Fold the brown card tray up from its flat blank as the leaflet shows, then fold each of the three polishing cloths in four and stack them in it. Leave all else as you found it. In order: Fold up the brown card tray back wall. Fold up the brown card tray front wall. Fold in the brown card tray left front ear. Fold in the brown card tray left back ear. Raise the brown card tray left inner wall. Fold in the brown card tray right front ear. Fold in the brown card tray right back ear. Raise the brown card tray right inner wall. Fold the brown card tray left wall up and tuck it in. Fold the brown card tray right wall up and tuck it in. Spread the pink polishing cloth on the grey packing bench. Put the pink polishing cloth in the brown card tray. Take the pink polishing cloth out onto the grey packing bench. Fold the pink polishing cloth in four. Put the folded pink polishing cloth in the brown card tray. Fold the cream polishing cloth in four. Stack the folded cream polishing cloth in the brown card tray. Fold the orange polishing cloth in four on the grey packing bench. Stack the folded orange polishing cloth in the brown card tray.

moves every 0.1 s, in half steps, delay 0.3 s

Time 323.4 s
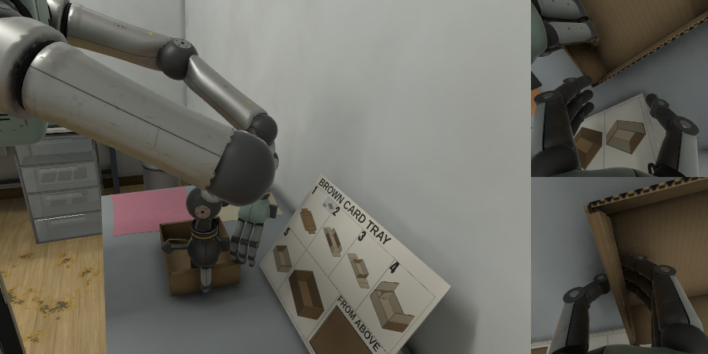C527 R476664420500600502478498598005t500489643i523510645m500512645r477514646e495554358 L502651438493597477529524593078t500549645i523453647m500453647r477453647e449543484

L498514501
L496518501i500501500
L496522501
L496524501i500503501
L494526498i500505502
L494526498i500507503
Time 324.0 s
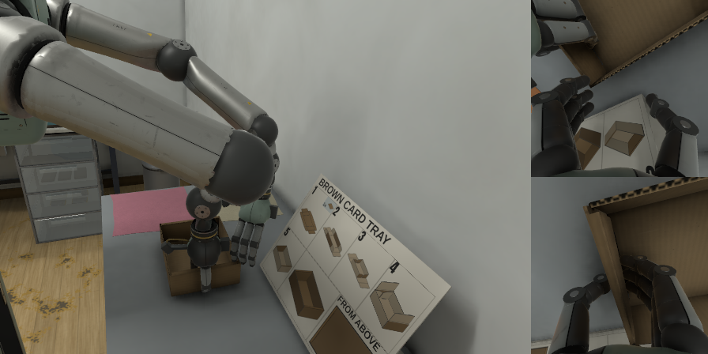C527 R476664420501600502478498598005t500488643i523510645m500512645r477514646e495554358 L502652439492597476529526592078t500549645i523449645m500453647r477453647e449544484

L492528498i500509503
Rt500505498m500499501r500496500 L493528496i500510503
L493530494i500512504
Rt500504499m500498500r500495500 L493530494i500513504
R498514493 L493530496i500514504
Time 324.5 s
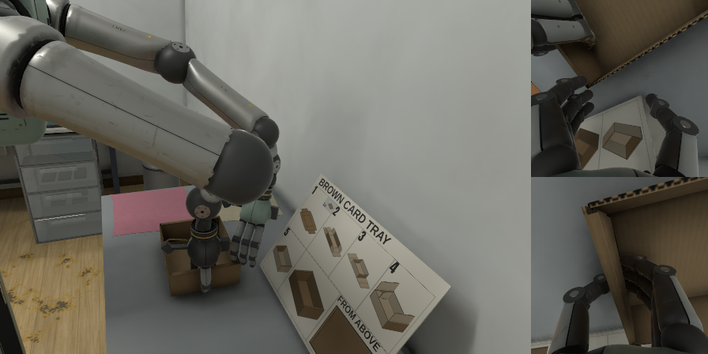C527 R476664420501600502478498598005t500488643i523510645m500512645r477514646e495554358 L502653439490596474529528592078t500549645i523447645m500453647r477453647e449545483

Li500515504
R498512493 Li500517504
Li500518504
Li500519504
L493532494i500520504
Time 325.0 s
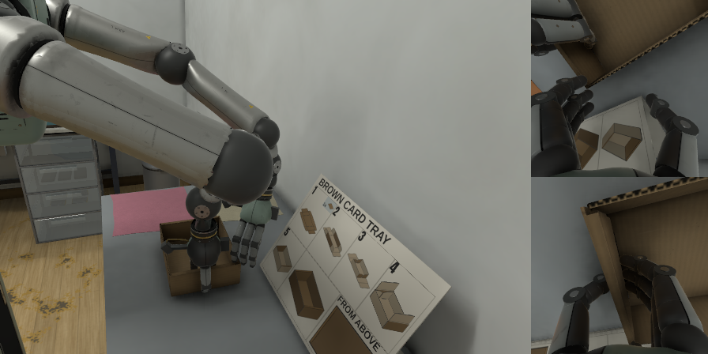C527 R476664420501600502478498598006t500488644i523509645m500511645r477514646e495554358 L502653439490596472528529591078t500549645i523447645m500453647r477453647e449546482

R498510491t500502499m500499500r500498500 L493522496t500498500i500510502m500503500r500503500
R498506491t500501500m500499500r500499500 L493504496t500496500i500507501m500504500r500504500
R498502493t500499500i500501500m500501500r500501500 L493486496
R498498493 L494468498i500505500
R497484495 L492454506506502493500t500495500i500507500m500505500r500504500
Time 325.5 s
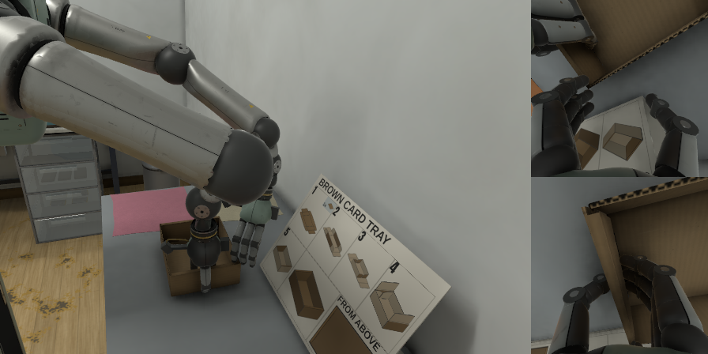C527 R476664420501600502478498598006t500488644i523510645m500512646r477514646e495554357 L502652439490596473528529592075t500548645i523450646m500455647r477455647e449545483

R496460499t500499500 L484452520505508495500t500492500i500508500m500508500r500507500
R498442501t500496500i500504500m500504500r500504500 L477456531503512497500t500491500i500511500m500510500r500510500
R498438501t500490500i500509501m500509500r500508500 L478456535503512497500t500490500i500512500m500506500r500510500
R498440501t500487500i500513501m500512500r500511500 L478458535502512499500t500495500i500505500m500505500r500505500
R498440501t500486500i500515501m500513500r500512500 L476458533502512499500t500495500i500505500m500505500r500504500
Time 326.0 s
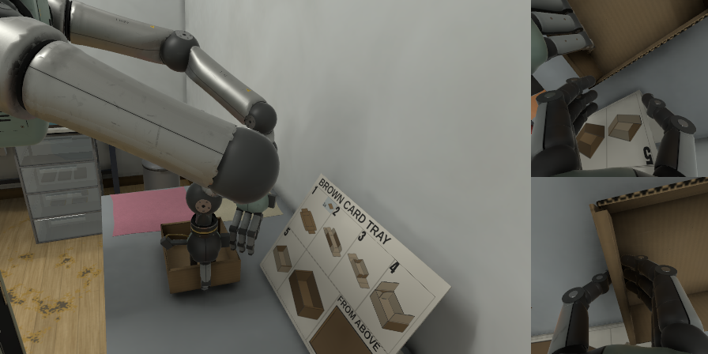C527 R476657419500600501478499598010t500485644i523511645m500513646r477516646e496550356 L499642442493597479534523591060t500540645i523460647m500463647r477462647e448537493

R496450501498492499500t500489501i500513501m500511501r500510501e509470505 L470466533502512499500t500496499i500502499m500503499
R490462506500478500500r500506501e507474512 L459476536503516497500t500489498i500506499m500506499r500507499
R485474508500468500500r500502500e506478516 L449486536505518497500t500499500i500501500m500501500r500501500
R485476508498464499500t500498500e507476521 L446488537505518497500t500500501i500501500
R487476509498464499500e508468525 L447488535502518499500t500503501r500498500
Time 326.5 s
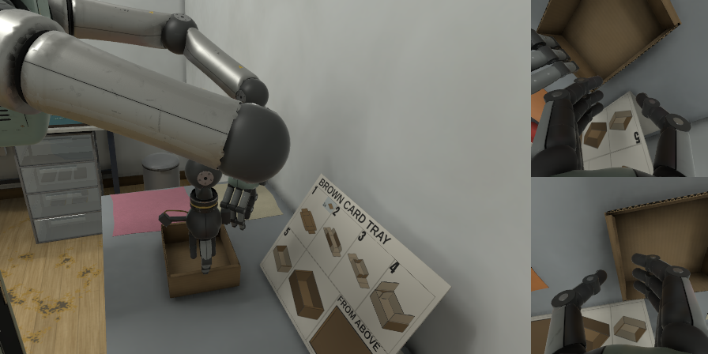C527 R475643419500600501471499596041t500470645i523529647m500529647r477530647e499542356 L493633452493598482546519587045t500532645i523469646m500469646r477469647e445529506

R487478509500466500500e508462523 L447488535502516499500
R487476509500466500500 L447490535505516497500
R486476506500466500500 L447490535505518497500e478480535
R486476506500464500500 L447488533503518497500e477476537
R486476506500464500500 L447488533503518497500
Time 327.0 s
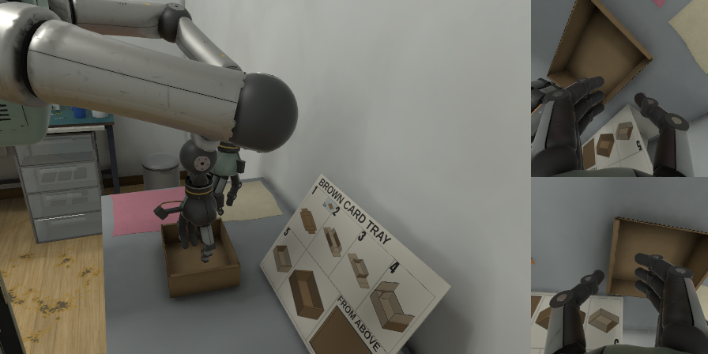C527 R472636422500600500439500579044t500468645i523530647m500530647r477530646e500534361 L477629462493599487561514578044t500532645i523470646m500470647r477470647e438525519

R487474509500466500500e501474519 L449488536505518497500
R485476508500466500500e502462523 L447488535504518499500
R487480509500464500500e501460525 L453490528502516499500
R484486512500464500500 L462494516503514497500
R484492514500466500500 L469496508503514497500
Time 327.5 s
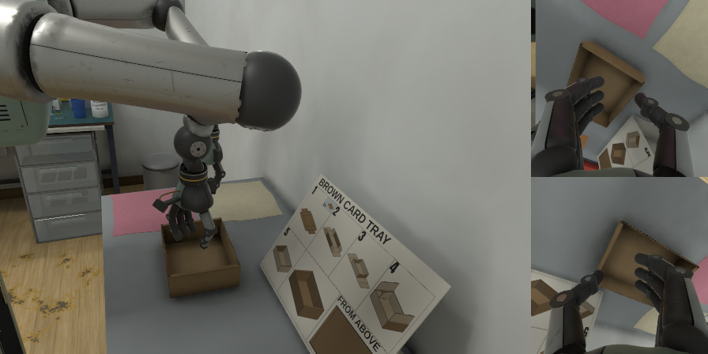C527 R469630424500600501418500558044t500468645i523530647m500530647r477530646e501527365 L465626471494599491573510568044t500532645i523470646m500470647r477470647e430519528

R484494514500466500500 L470498504502514499500
R486492515500466500500 L472498505502514499500
R483492516500464500500 L470498504505512497500
R483492516501464498500 L470498504505512497500
R484492514501464498500 L469498506502514499500
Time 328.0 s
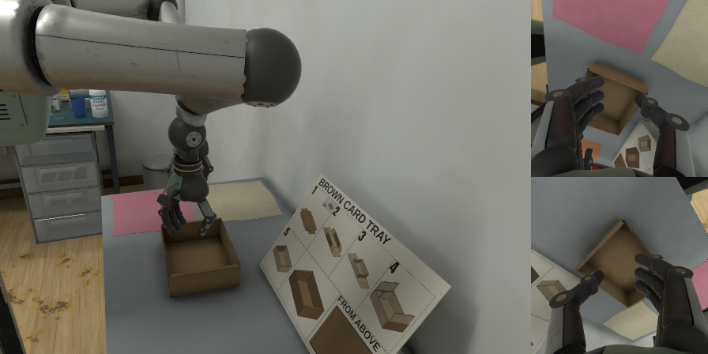C527 R465627428500600501404500528044t500468645i523530647m500530647r477530646e501523372 L457625474496600494581507558044t500532645i523470646m500470647r477470647e426517533

R486492515500466500500 L469498506502514499500
R486492515500466500500 L469498506503514497500
R486492515500466500500 L470496504503514497500
R484492514500464500500e492486529 L470496504502514499500
R484494514500464500500 L472498505502512499500
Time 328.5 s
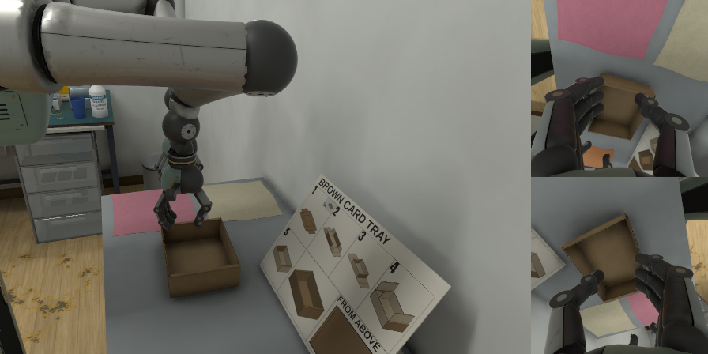C527 R461625433500600501400500492044t500468645i523530647m500530647r477530646e500522378 L448625476498600498589503546044t500532645i523470646m500470647r477470647e424516535

R484492514500464500500 L471498507503512497500
R487494511500474500500 L476496504503510497500
R493498504500488500500
hold
hold
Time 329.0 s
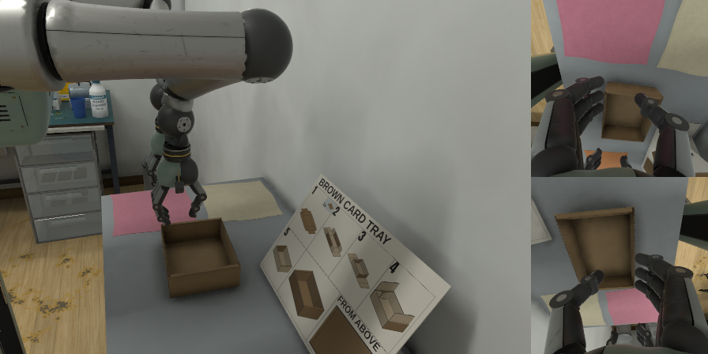C527 R458624437500600500407500464044t500468645i523530647m500530647r477530646e498519385 L442625478500600500593500537044t500532645i523470646m500470647r477470647e421515537

L499500498
hold
R497498497 L497500497
L497500495
R499498496
